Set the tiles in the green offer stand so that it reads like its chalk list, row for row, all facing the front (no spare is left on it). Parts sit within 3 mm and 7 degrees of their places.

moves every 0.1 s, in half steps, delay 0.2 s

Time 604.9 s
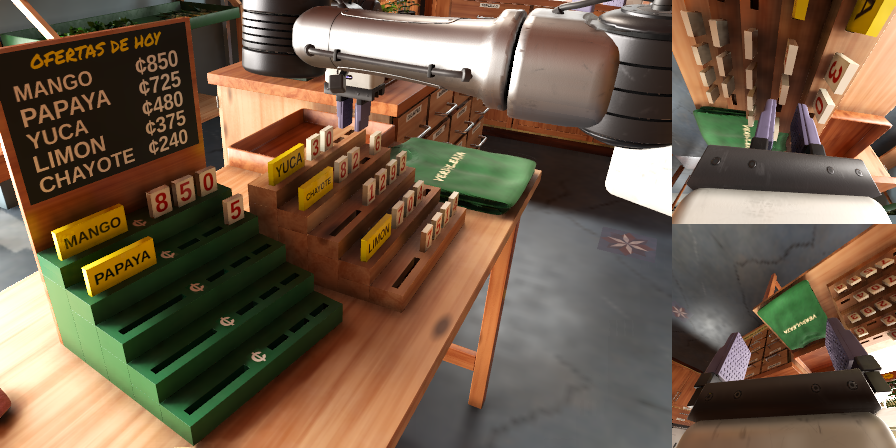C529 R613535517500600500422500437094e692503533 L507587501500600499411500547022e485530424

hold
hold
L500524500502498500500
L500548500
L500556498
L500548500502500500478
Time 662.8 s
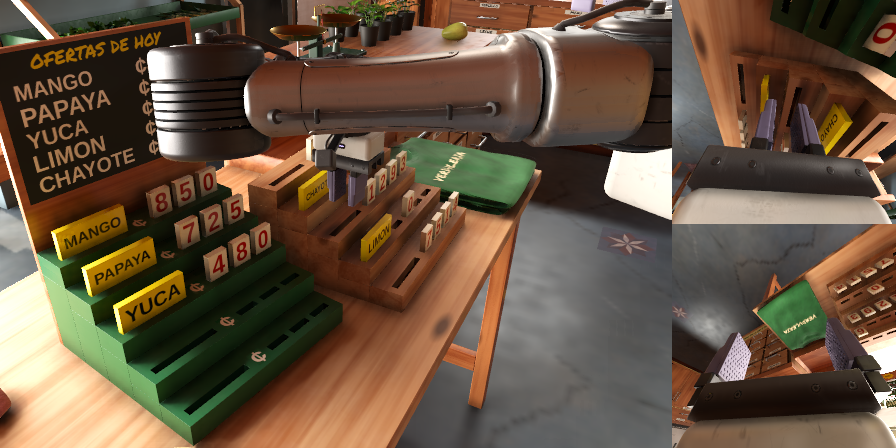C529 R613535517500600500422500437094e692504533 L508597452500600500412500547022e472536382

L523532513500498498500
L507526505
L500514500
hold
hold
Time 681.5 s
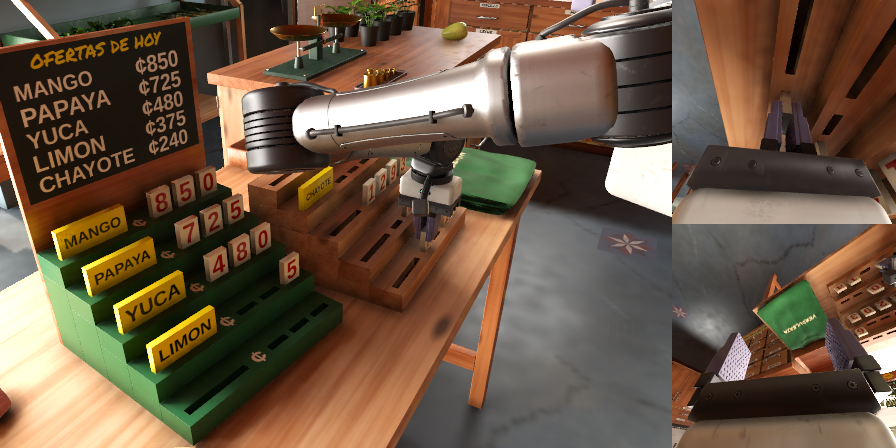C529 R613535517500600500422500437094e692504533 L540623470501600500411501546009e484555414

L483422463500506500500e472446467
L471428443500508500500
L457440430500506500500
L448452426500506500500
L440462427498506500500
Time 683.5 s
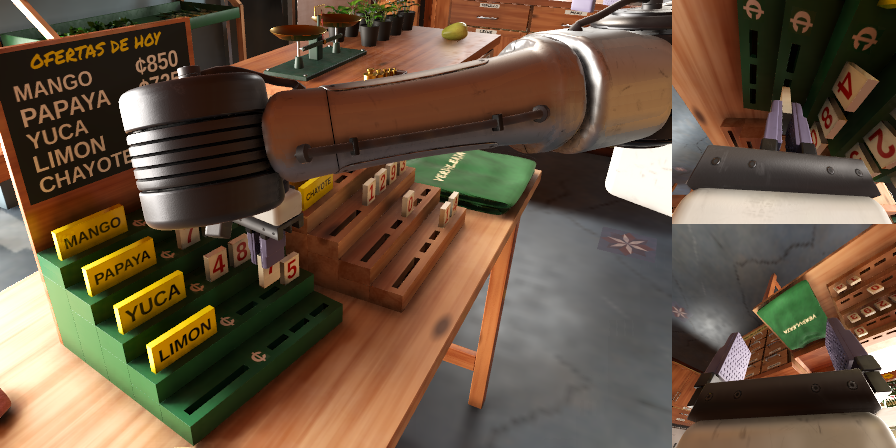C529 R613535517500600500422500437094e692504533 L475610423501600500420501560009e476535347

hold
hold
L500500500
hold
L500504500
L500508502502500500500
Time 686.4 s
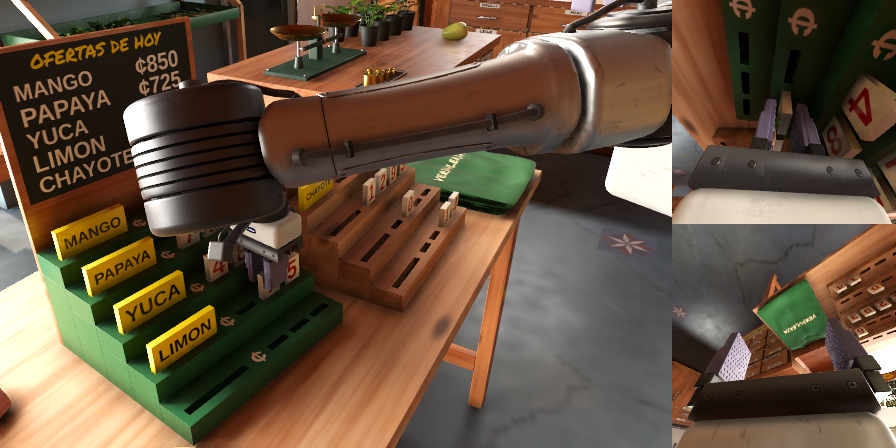C529 R613535517500600500422500437094e692504533 L475617423500600501420499560022e476538348

hold
hold
hold
hold
hold
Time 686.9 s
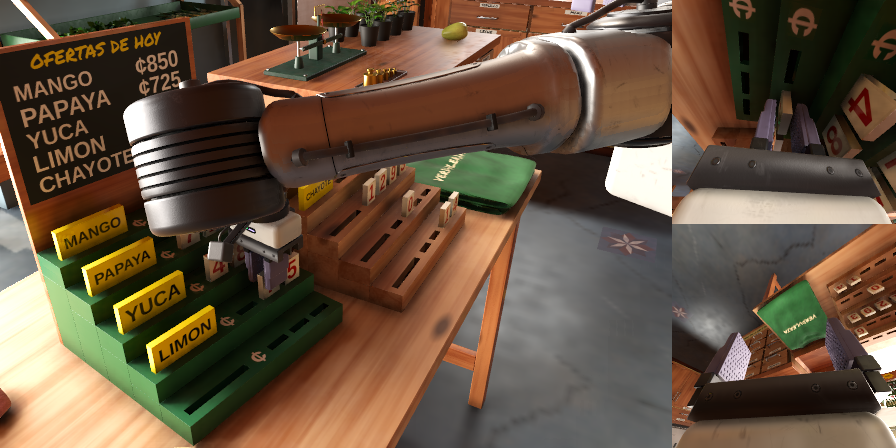C529 R613535517500600500422500437094e692504533 L475617423500600501420499560022e476538348

hold
hold
hold
L500478500
L503454503500498500500
L509430514500494500500
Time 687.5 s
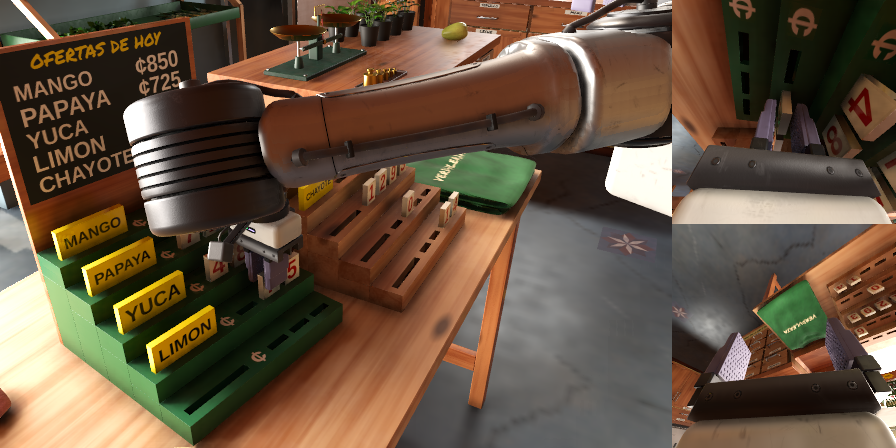C529 R613535517500600500422500437094e692504533 L475617423500600501420500560022e476537347

L519418531498490500500
L524422552498490500500
L527434572500492500500e483482561
L527444582500494500500e482480576
L526450588500494500500e485482586
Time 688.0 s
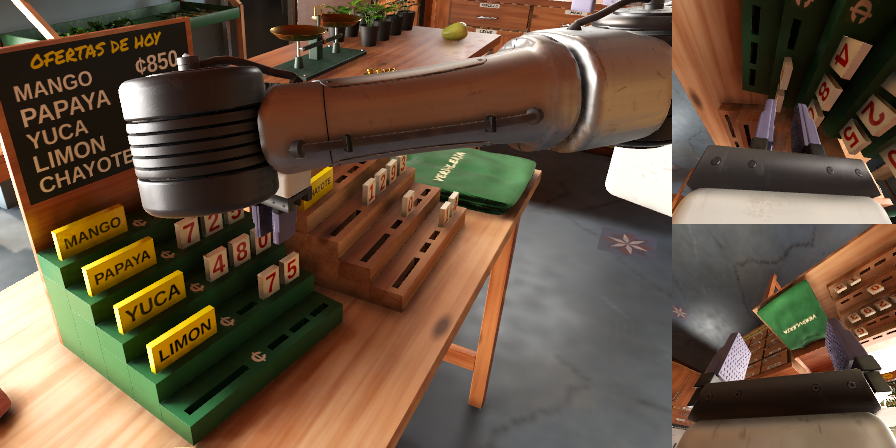C529 R613535517500600500422500437094e692503533 L479597432500600501416499554022e474532354

L523456591e488482593
L521460592500496498500
L520466596500494500500
L516472599500496500500
L512476600500498500500
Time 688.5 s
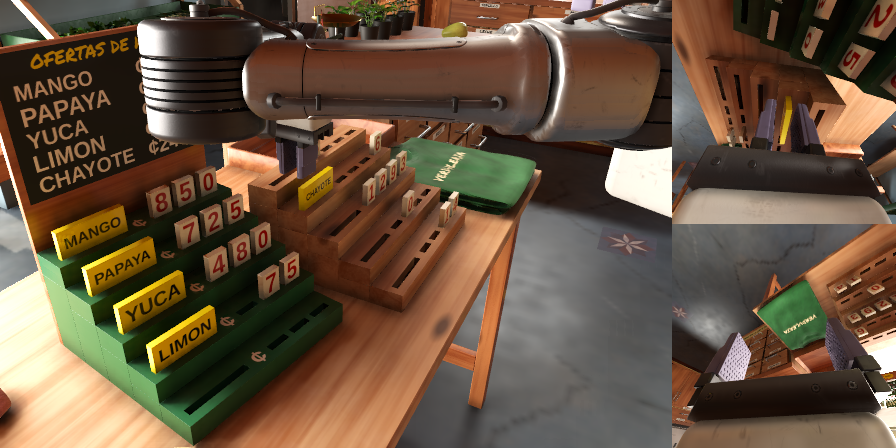C529 R613535517500600500422500437094e692504533 L485584457500600500413500550022e472528379

L508480601500496500500
L504482600
L501486596
L501492584e528490578
L503498567500498500500e526492562
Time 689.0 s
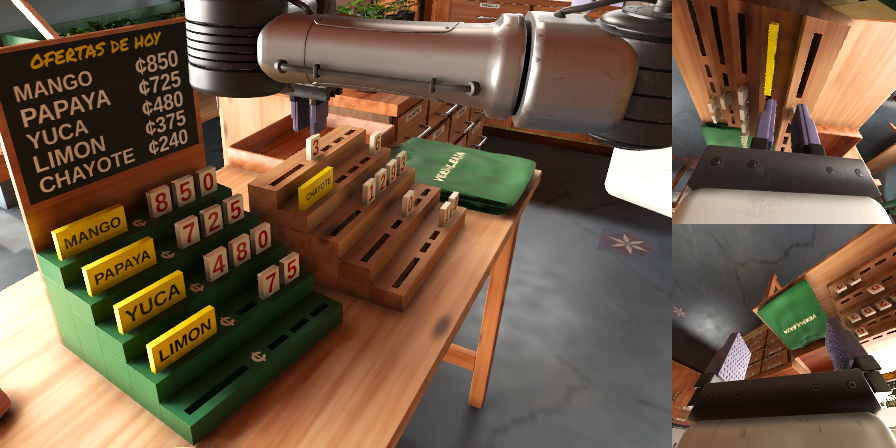C529 R613535517500600500422500437094e692504533 L488578484500600500412500547022e477527406

L501508539e517502537
Re500500502 L500518516e508512517
L499512504
hold
hold
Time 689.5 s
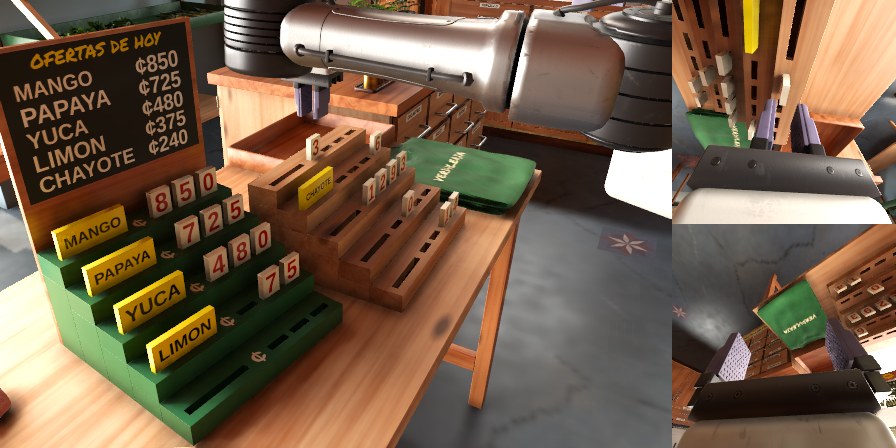C529 R613535517500600500422500437094e692504533 L488580497501600500411501546022e481527416

L500500500
L500504500
L500524500500500502500
L502546500
L502554500
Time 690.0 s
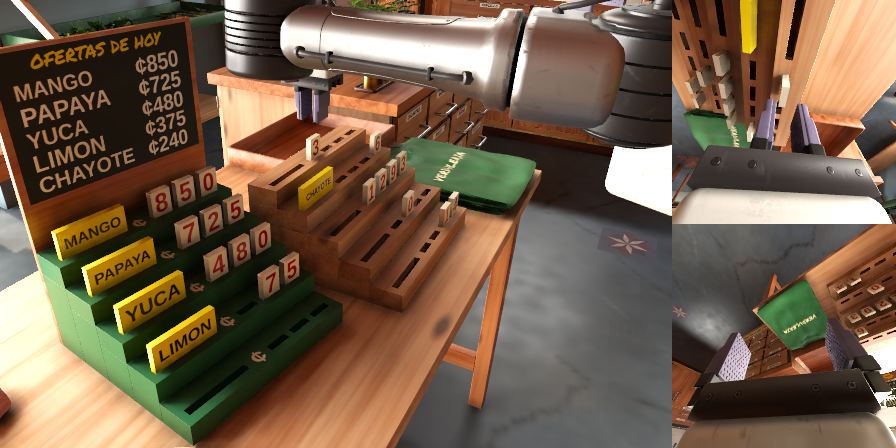C529 R613535517500600500422500437094e692504533 L488582497500600500411500546022e481528416

L500550500502500500478
L500532500
L500514500
L500504500
L500502500
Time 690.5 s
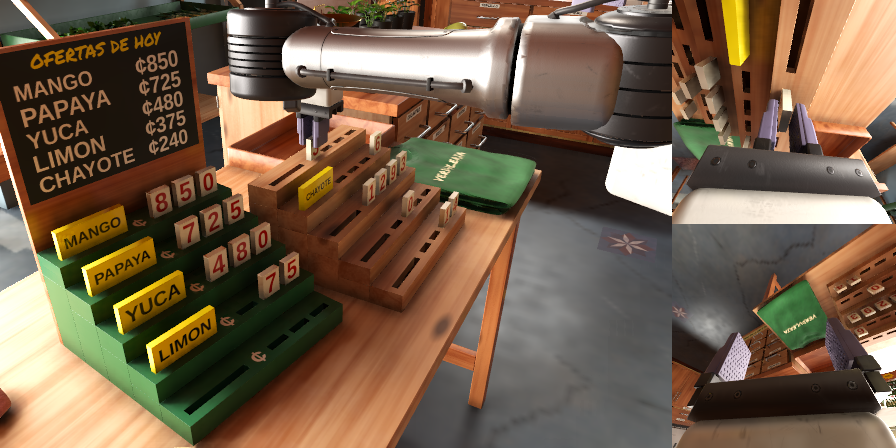C529 R613535517500600500422500437094e692504533 L488593497500600501411499546010e481534416

L500502500
hold
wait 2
L500478500
L499452496
L495430479500504500500e486460474
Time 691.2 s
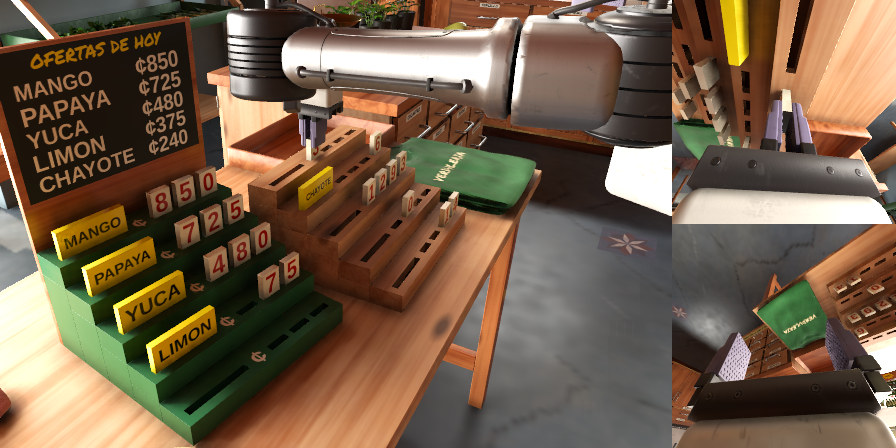C529 R613536517500600500422500437094e692504533 L488591497500600501411499546009e481533416

L489430453498508500500e480458455
L483456424498508500500e473472426
Re500500498 L478488404500508500500
L476508395500506498500
L473512398500506498500
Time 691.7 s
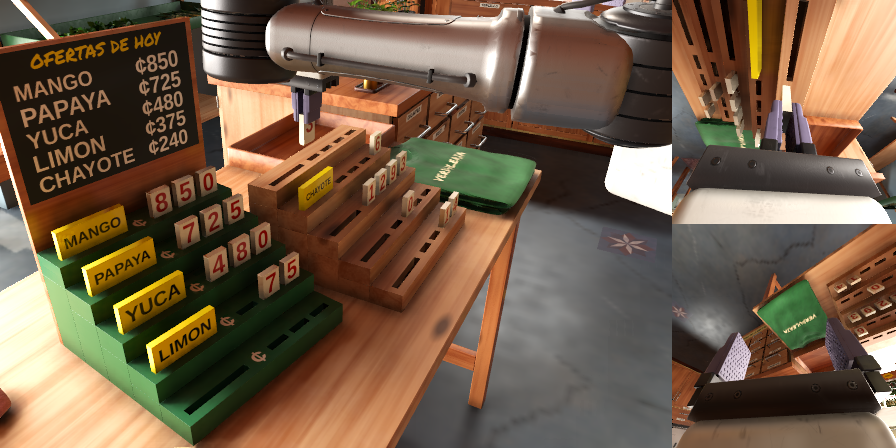C529 R613536517500600500422500437094e692504533 L485578481499600501414499552009e475526400

L473520398498506498500
L472516396498504500500
L473518398498504500500
L471522398500504500500
L472528402500504500500
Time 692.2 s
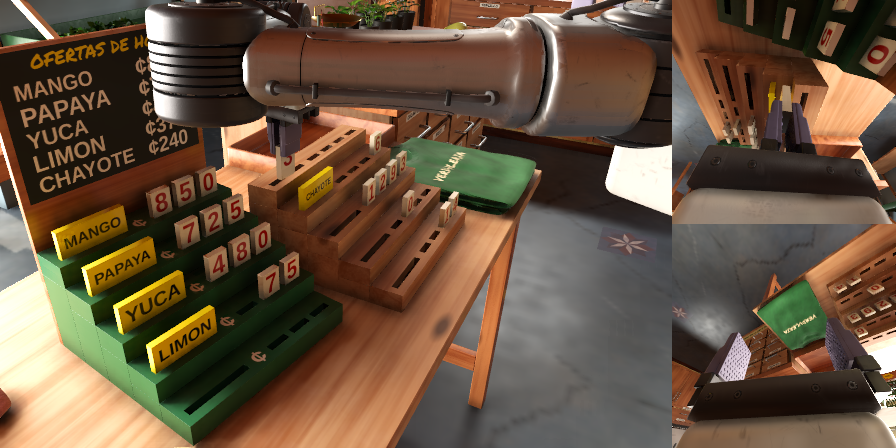C529 R613535517500600500422500437094e692503533 L478582453500600500417500556009e472528372

L474536401500504498500
L474544405
L477550409498502500500
L479558417498504500500
L483564426
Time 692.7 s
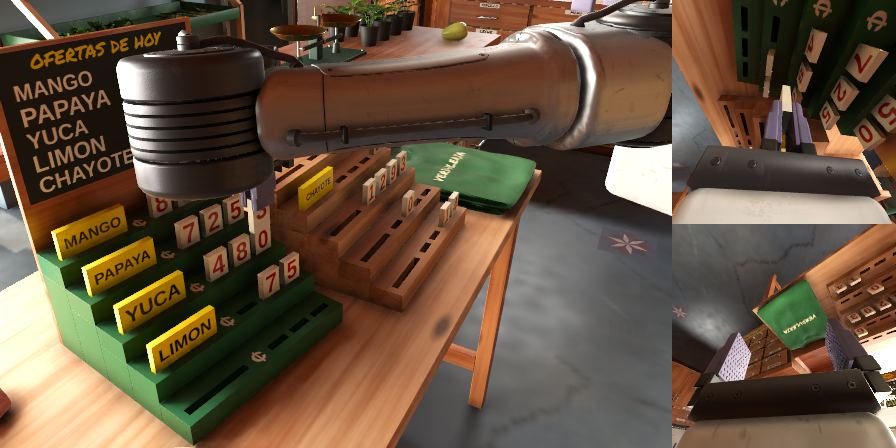C529 R613535517500600500422500437094e692503533 L471593426500600500419500558009e476531346

L488568449500502500500
L494566475
L498550492
L500532498
L500516500
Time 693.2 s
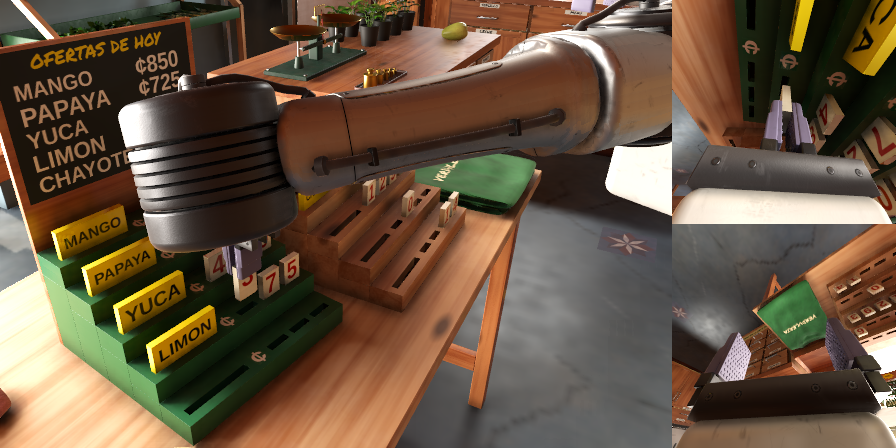C529 R613535517500600500422500437094e692503533 L468610415500600500420500560009e479535339

L500504500
hold
hold
L500502500502500502500
L500506502
L502510500502500502500
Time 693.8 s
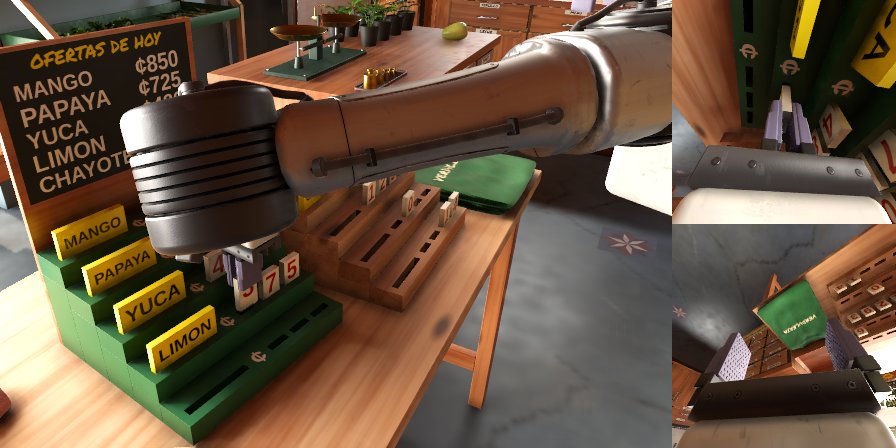C529 R613535517500600500422500437094e692503533 L468612414500600501420500560009e479535339

L500512500
L500512500e497496505
L500510500
L500508502
L500512500
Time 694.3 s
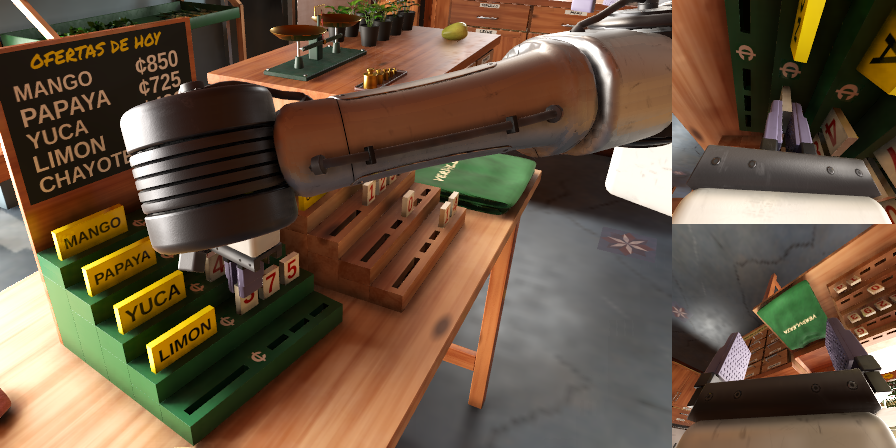C529 R613536517500600500422500437094e692504533 L468615414499600502420498560009e479535340

L500510500
hold
hold
L500502500500500500513
hold
hold
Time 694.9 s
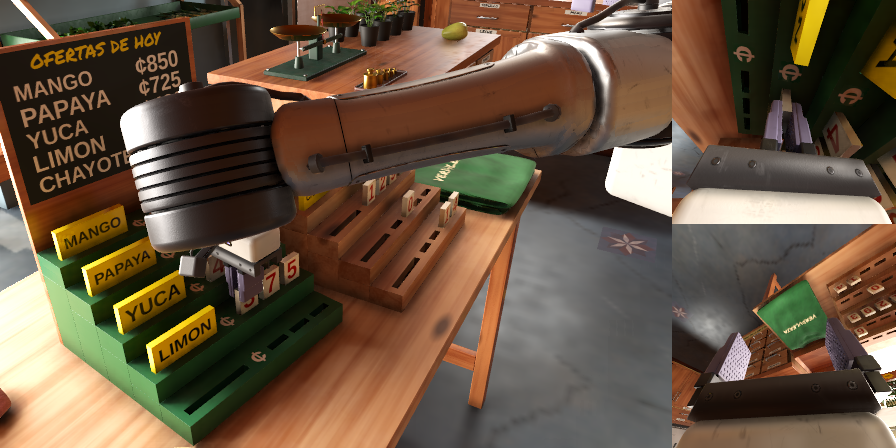C529 R613535517500600500422500437094e692504533 L468617414499600502420498560009e479536340

hold
hold
hold
hold
hold
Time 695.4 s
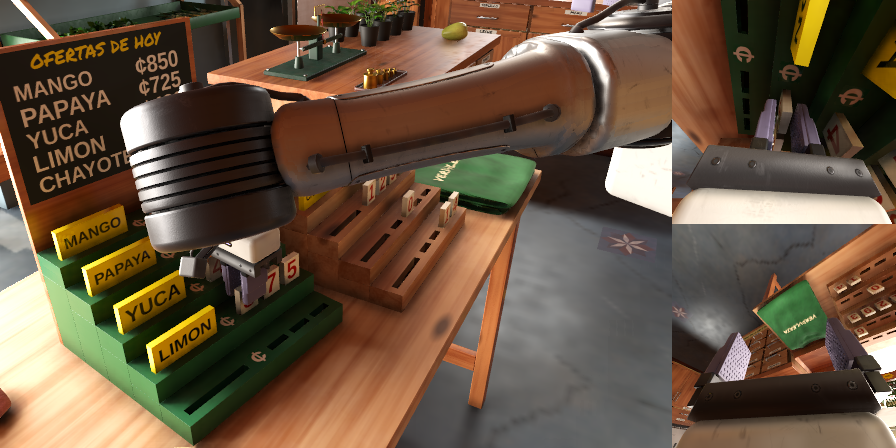C529 R613535517500600500422500437094e692504533 L468617414499600502420498560022e479536340

hold
hold
L500476500500498500500
L503450505
L517430523500496500500
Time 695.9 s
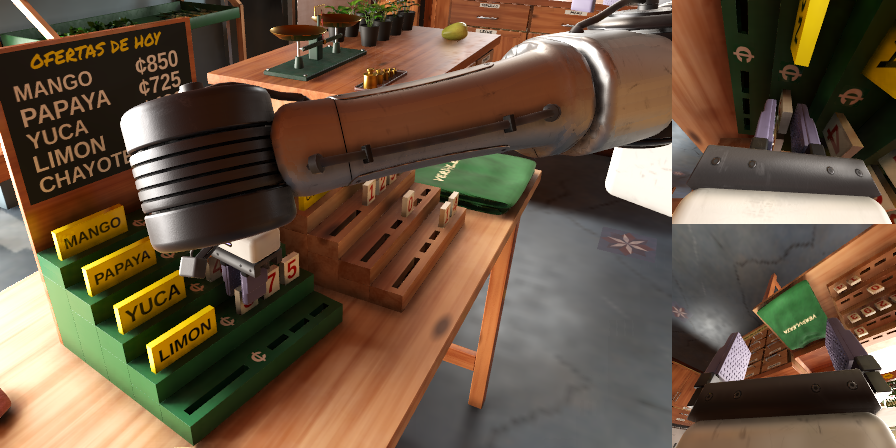C529 R613535517500600500422500437094e692504533 L468615414499600502420498559022e479535340

L531422546500492498500
L539426565500490498500
L542436577498492500500
L542448585498492500500e475486581
L539458592500492498500e478484591
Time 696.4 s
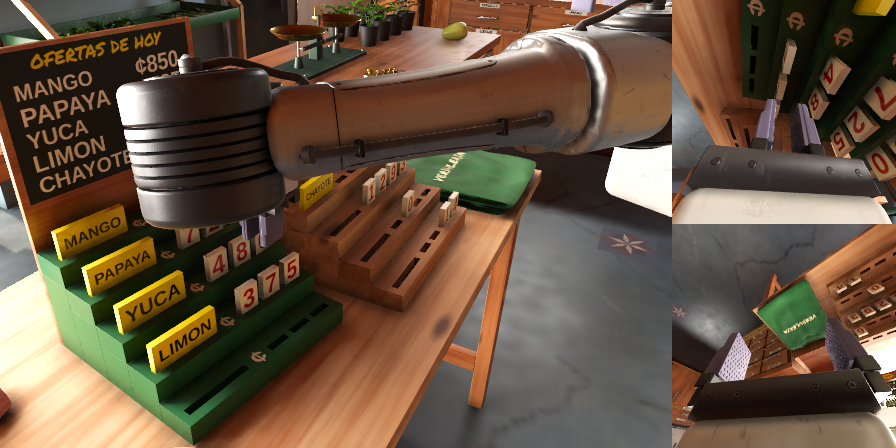C529 R613535517500600500422500437094e692504533 L476596428499600501416499554022e476532347

L538466596500492498500
L537472598500494500500
L535478599500494500500
L530484598
L524492589500498500500
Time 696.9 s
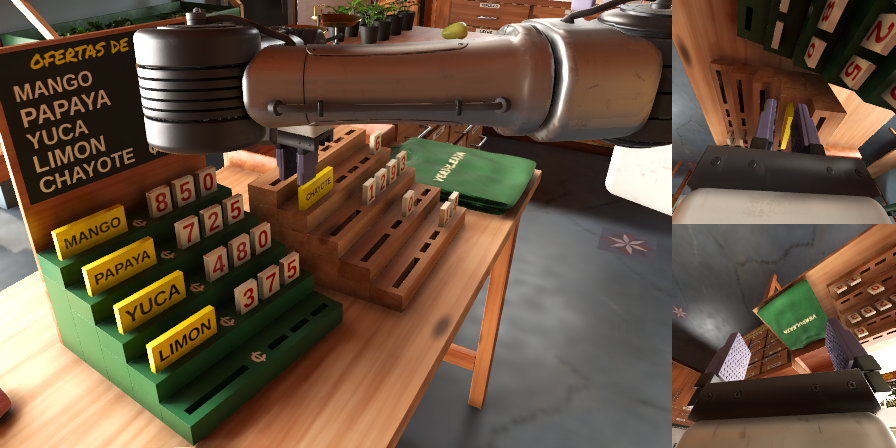C529 R613535517500600500422500437094e692503533 L486587454500600500412500548022e472530374

L518500572500498500500e507494574
L510510543
L504516520
L501514504
hold
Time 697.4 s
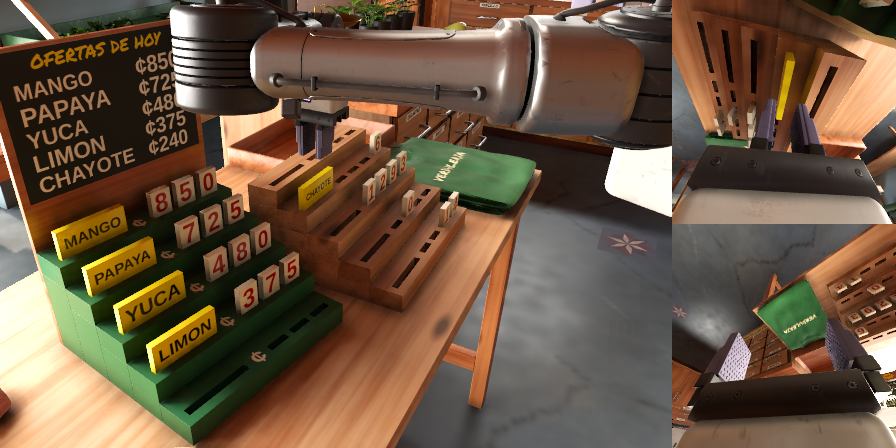C529 R613535517500600500422500437094e692504533 L491587470500600500412500547022e473530391

L500500500
hold
L500504500
L500524500
L500546500500498500500
L502554500
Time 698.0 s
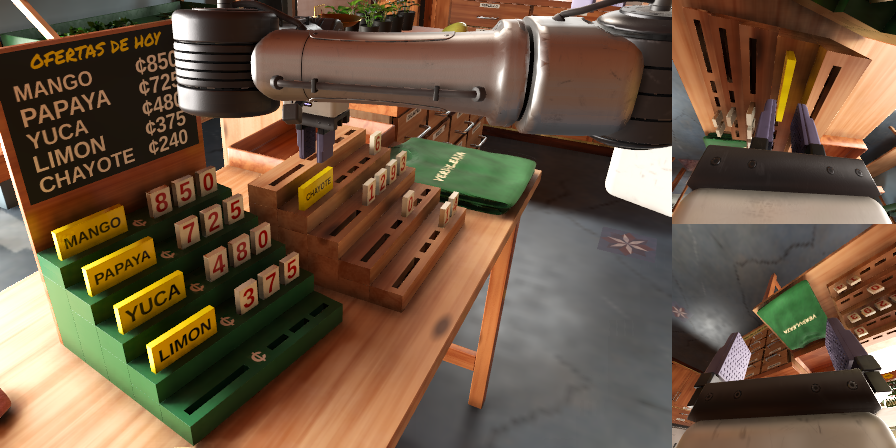C529 R613535517500600500422500437094e692504533 L491589470500600500412500547022e473531392

L500550500500500500478
L500534500
L500516500
hold
hold
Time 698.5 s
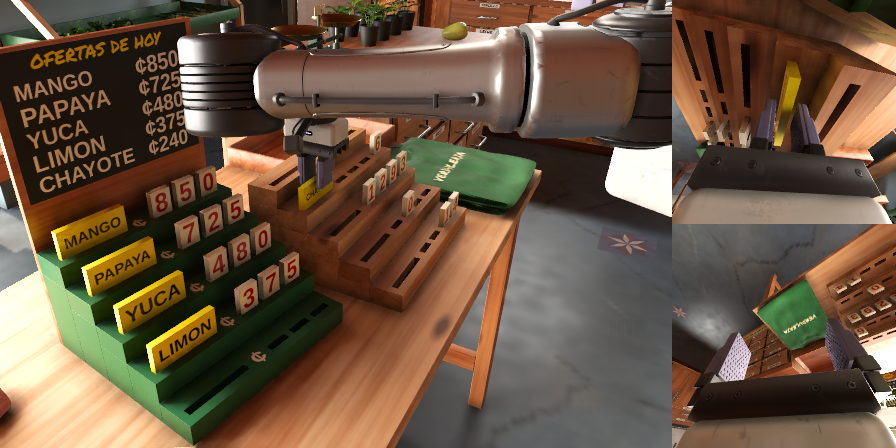C529 R613535517500600500422500437094e692504533 L491601470500600500411500546021e474537393

hold
hold
hold
L500476500
L499450496
L492430475500502500500
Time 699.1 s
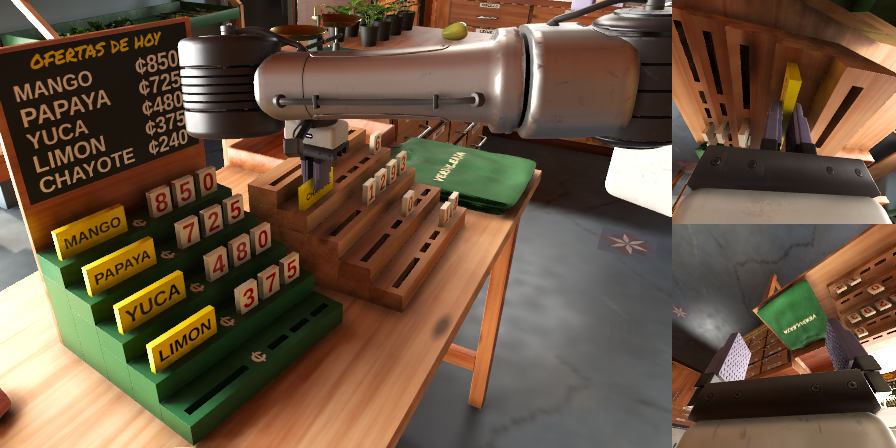C529 R613535517500600500422500437094e692504533 L491601470500600500411500546009e473536392

Re498500500 L485428450500506500500e492460445
L478454423500508500500
L474486405500506500500
L475510397500506498500
L473522398498506498500
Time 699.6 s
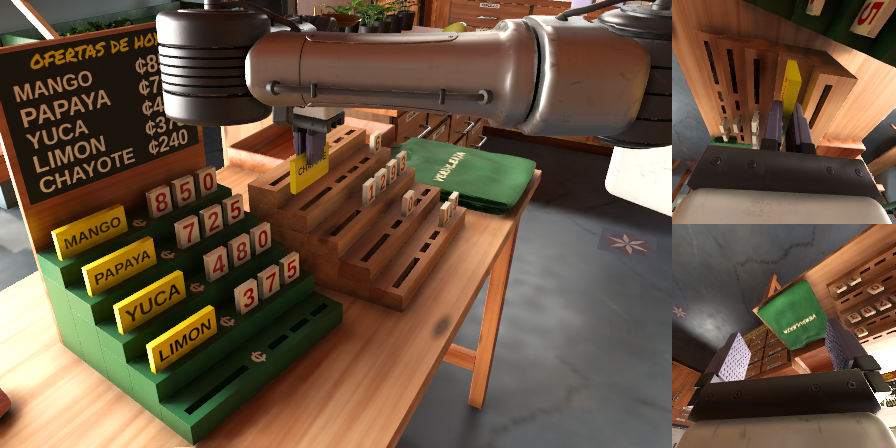C529 R613535517500600500422500437094e692504533 L487586457500600501413499550009e472529374

L471530400498506500500
L472534402500506500500
L472540402500506500500
L472540404
L471542406500504500500
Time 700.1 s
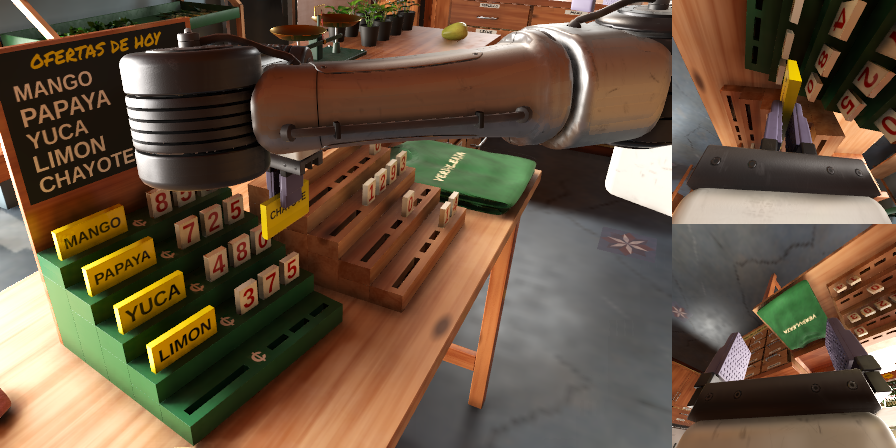C529 R613535517500600500422500437094e692504533 L480593430500600500416500555009e476532346

L469544407500504500500
L467546407498504500500
L465546408498504500500
L463548410
L462548414500502500500
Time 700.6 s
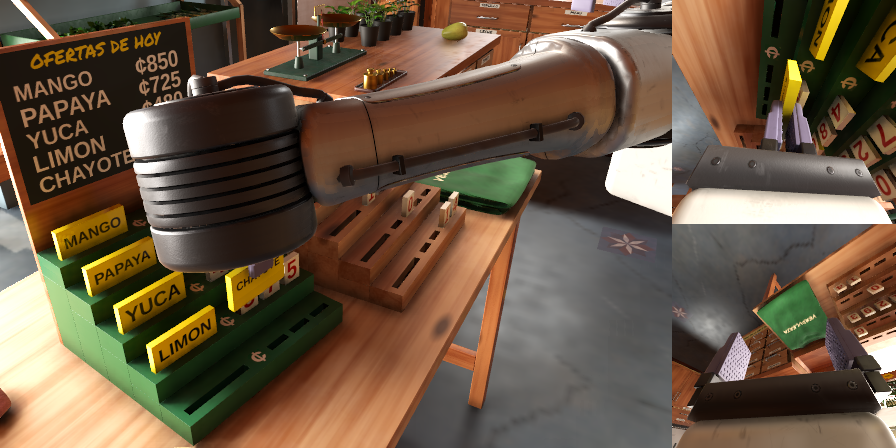C529 R613535517500600500422500437094e692504533 L471605404500600500419500558009e486532326

L470544429
L477540444500502502500
L487534468
L495526487
L500516498
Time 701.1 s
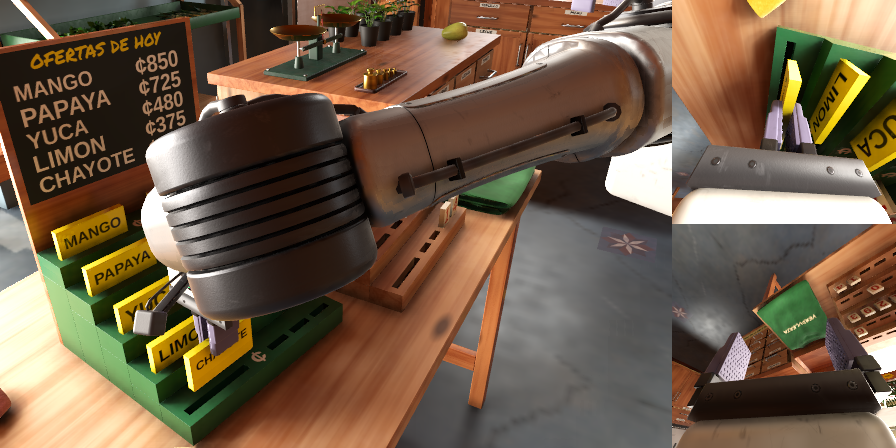C529 R613535517500600500422500437094e692504533 L463617384500600500420500560009e491531318

hold
hold
hold
L500500502
L498506502500500498500
L498510502
